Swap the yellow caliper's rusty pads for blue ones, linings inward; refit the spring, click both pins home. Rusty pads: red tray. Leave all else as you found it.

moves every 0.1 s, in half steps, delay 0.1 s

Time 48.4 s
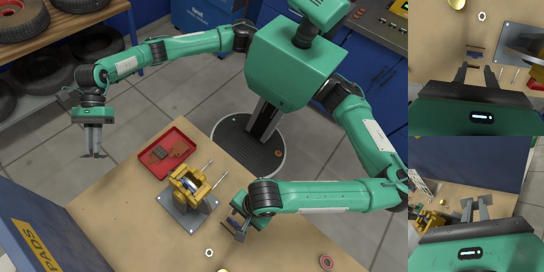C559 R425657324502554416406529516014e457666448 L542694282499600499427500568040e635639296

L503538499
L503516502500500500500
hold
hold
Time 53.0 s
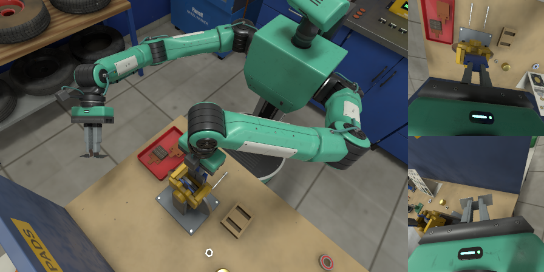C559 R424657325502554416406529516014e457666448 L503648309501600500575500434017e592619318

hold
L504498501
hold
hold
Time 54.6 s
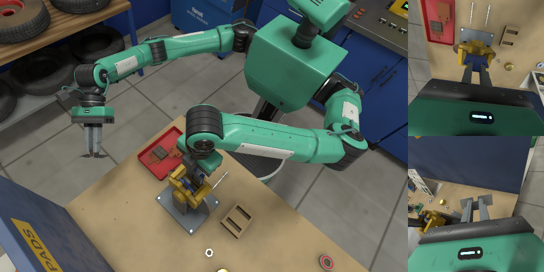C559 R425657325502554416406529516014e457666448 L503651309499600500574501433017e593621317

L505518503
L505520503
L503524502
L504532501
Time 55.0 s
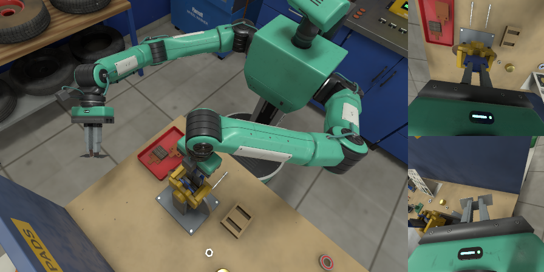C559 R424657325502554416406529516014e457666448 L503656309499600500574500433017e594623315

L504538501
L504540501
L503538502
L503528502
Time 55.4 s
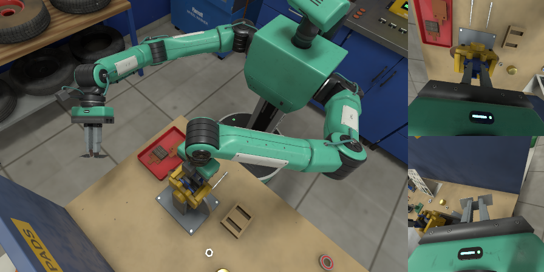C559 R424657325502554416406529516014e457666448 L503664309499600500574501433017e595628313

L504516501
L504506501
hold
hold
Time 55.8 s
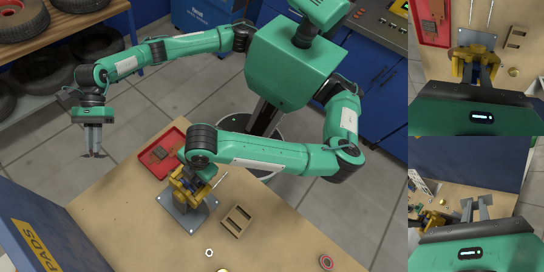C559 R424657325502554416406529516014e457666448 L503668309499600500574501433017e596629312

hold
L503498502500500500517
hold
hold
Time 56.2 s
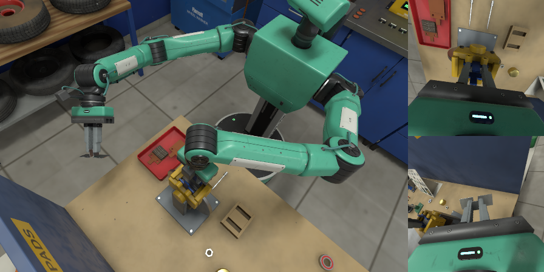C559 R425657325502554416406529516014e457666448 L503668309499600500574501433034e595629312

hold
hold
hold
L504498501
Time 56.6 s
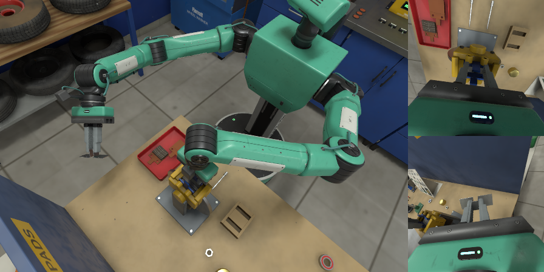C559 R424657325502554416406529516014e457666448 L503668309500600500574500433034e595629312

hold
L504492501499500502497
L503476499
R507496500 L506460502502496501500
R523496498507504500500 L516452506503482499500
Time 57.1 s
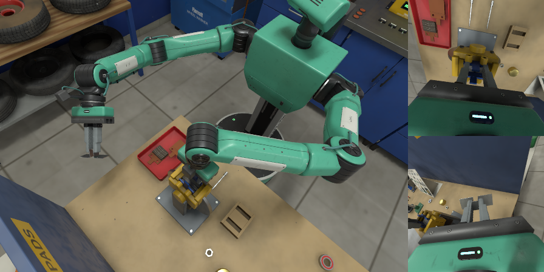C559 R425657325502554416406529516014e457666448 L503665309499600500574501433031e596627313

R542496495516508498500 L528456509503462499500
R568492488524512497500 L543472515503440499500e530478491
R585492485531516497500 L552486520506424499500e544482484
R594492486533518498500 L556494521507418500500e549486480
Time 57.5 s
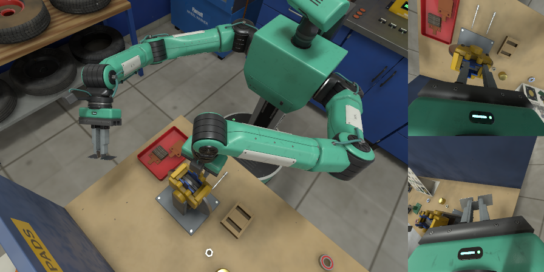C559 R435657323498564423408529526014e458660444 L509658312499600502592501461031e603622311

R594492486533516498500 L553498521507416500500
R591492486534516496500 L552502523507416500500
R591492486534518496500 L549508523508418503500
R592492489534518496500 L547516524510418507500
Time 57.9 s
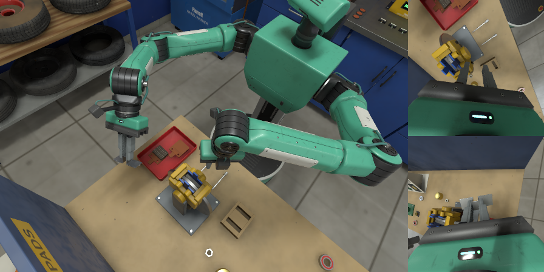C559 R454656319492581442413523544014e464649432 L520658316496600506598502522031e615620306

R594492489534516496500 L543524526511418512500
R592492489533516498500 L539534528510420517500e572506479
R593492487533516498500 L535546531513422521500e574508482
R594490489534518496500 L531558533512420525500
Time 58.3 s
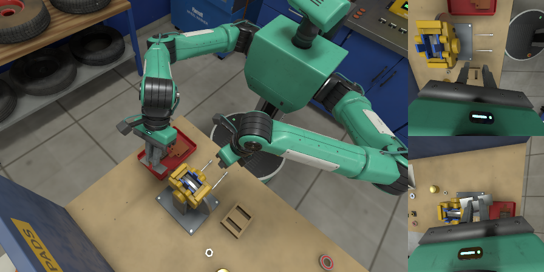C559 R473655316488593465420512559014e475640417 L528665322482598507568507573031e632621302

R592494485529516496500 L528564533510422528500
R582504475521512497500 L527566532510424531500
R568512471513506499500 L527566532510424531500
R544512477507502500500 L526568529509426530500
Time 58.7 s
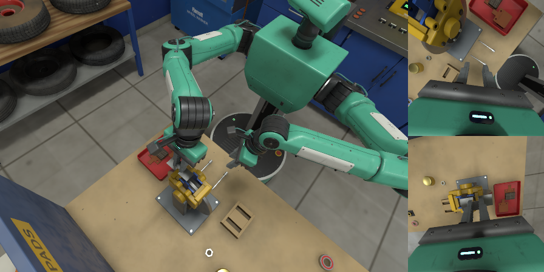C559 R492655311488598485427502568014e490635403 L534679328460591497515510598031e645624299

R523508484 L524570528506430531500e507528490
R509504494 L521574526502434530500e482540488
L519576522497438529500
L517578518492442530500
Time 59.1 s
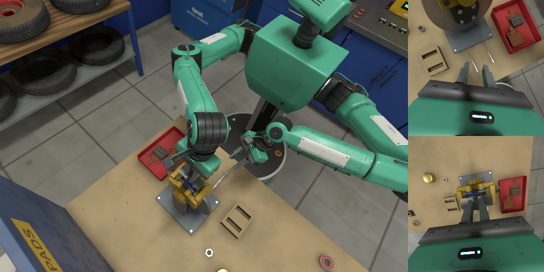C559 R497656307488598487427500569014e493635400 L539695333447581475464505593031e643632297

L513580516487446530500
L510574514486454529500e406578497
L508564513486462524500e410572505
L506544509489474517500
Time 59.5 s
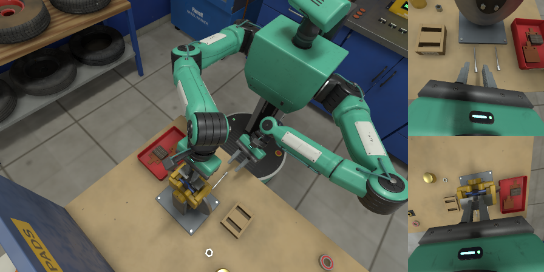C559 R497656307488598487427500569014e493635400 L542712336445566449432501574031e624647296

L504526505493484510500
L502512504
hold
hold
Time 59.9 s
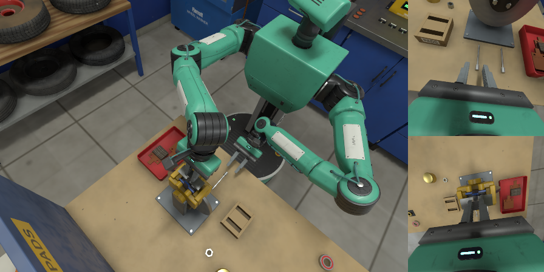C559 R497656307488598487427500569014e493635400 L543718337447560441425500566031e619653297

hold
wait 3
R499498504 L498498503
R497498505
L498498503
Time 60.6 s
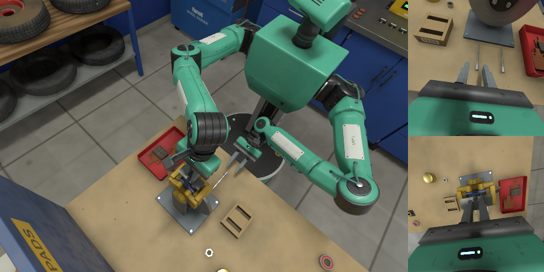C559 R496656307488598487427500569014e492635400 L543717337447560441425500567031e619653297

R499498504
hold
hold
R502500504 L492510502498496499500
R503504502497500501500 L482524498498494499500
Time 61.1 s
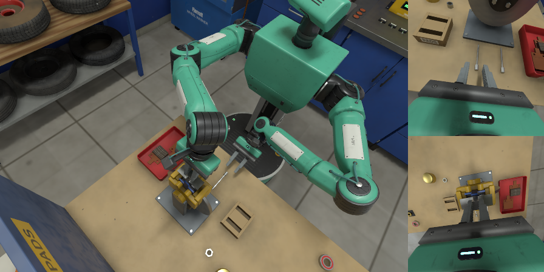C559 R496657308488598487427500569014e492635401 L542718337447560440425500566031e618653297

R502512501 L481534497500494500500
R501518503 L484534494499496502500e486524503
R502526504 L489530495499498502500e489516502
R502532504 L495522497
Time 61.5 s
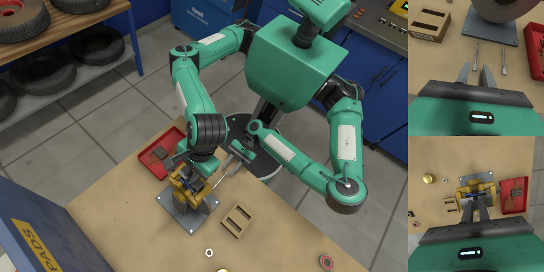C559 R496660307488598486427501569014e490638401 L539725336449560438423500564031e614658298

R501532503 L498512499
R501530503
R501520503e500522493
R501510503500502500516 L499498502500500500469
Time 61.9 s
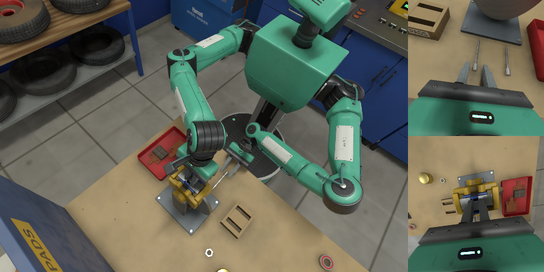C559 R497667307488598486427501569014e489642401 L538727335449560438423500563031e614659298

R501504503
R501500503
hold
hold
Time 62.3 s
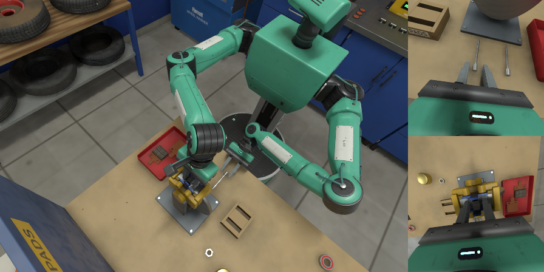C559 R497668307488598486428501569030e489643401 L538727335449560438423500563031e614659298

hold
hold
hold
hold
R501480503 L502478501
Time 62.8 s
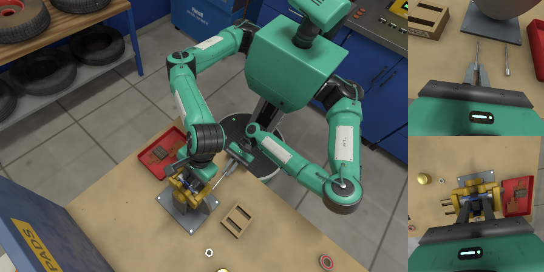C559 R496668307488598486428501569030e489643401 L538727335449560438423500563011e614659298

R499460504498498499500 L501456503
R495448518493496500500 L498424503e511448498
R487452534487492501530 L493400503499502502500e517434499
R473470559476484500500 L489388505e517428504
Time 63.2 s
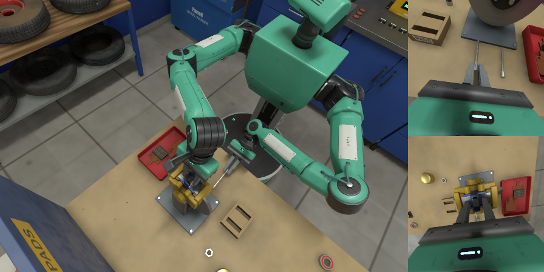C559 R496661309488598483426503568032e485640405 L538716335449560438423500564011e616650298

R462492578466478501500 L488386507497502501500e516430506
R456506591461476500500 L487386506497502501500e519432508
R459508593460476499500 L488388504497502501500e521436509
R464508594458474501500 L487390501498502503500e522440510
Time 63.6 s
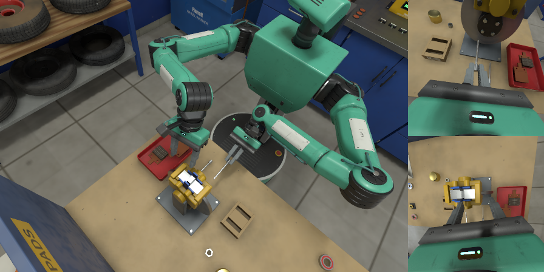C559 R488659326491590458417517553060e464651431 L535692336448559439424500565011e620634300

R465506592460474502500 L484398499498502503500e519448511
R464506594460474502500 L475418483e520464506
R464506594460474499500 L467446471499502502500e515482503
R464508594460474499500 L469474467
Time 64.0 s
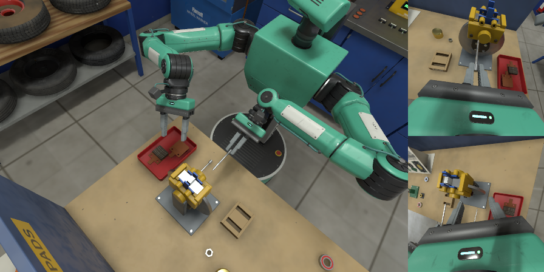C559 R481661345500573432408528529060e454665463 L531672334446558439425499566011e624626301

R464506594460474502500 L479490474
R469504585464476503500 L490498486
R475502573470480502500e519526626
R483502551478486500500e518512589
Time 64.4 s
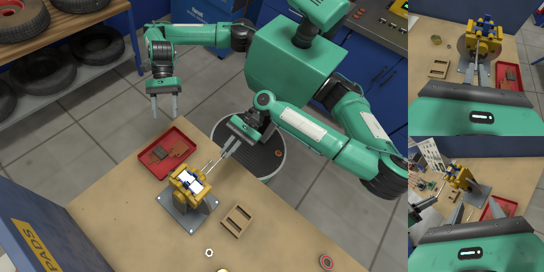C559 R474662364513552416405531504060e456675495 L526670329445558439425499566011e625626301

R490502532487492498500
R498500513
R501498503497498501500 L503498499
R503498499
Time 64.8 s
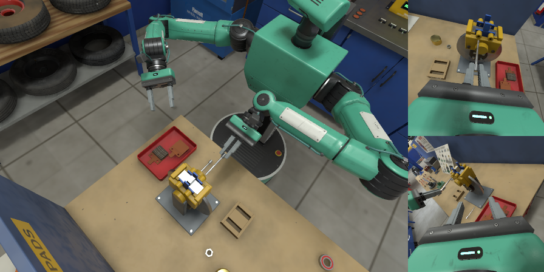C559 R471663370518544412405531497060e457676503 L526670329445558439425499566011e625627301

hold
hold
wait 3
R505496496 L506498499
hold
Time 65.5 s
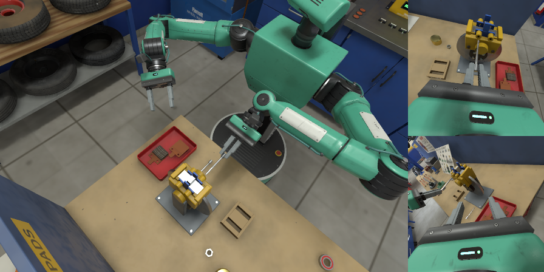C559 R471663370518544412405531496060e457676502 L526670329445558439425499566011e625626301

hold
hold
L501498496497502501500
L499500490496502502500
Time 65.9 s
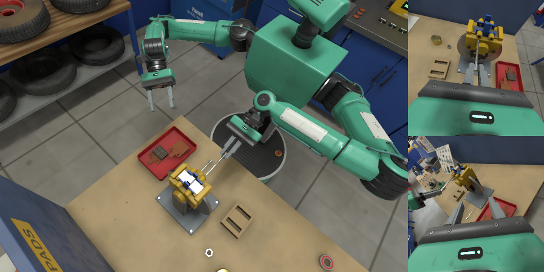C559 R471663370518544412405531496060e457676502 L526670329445557439425499566011e625627301

R504498501 L497500486498502503500
L493498488
L491498489
L488498485
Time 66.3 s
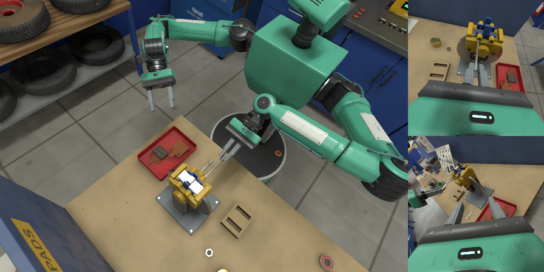C559 R472663370518544412405531496060e457676502 L525671326444556439426499567011e626628300

L483498479
L478498471
L475498469e494502501
L474498471
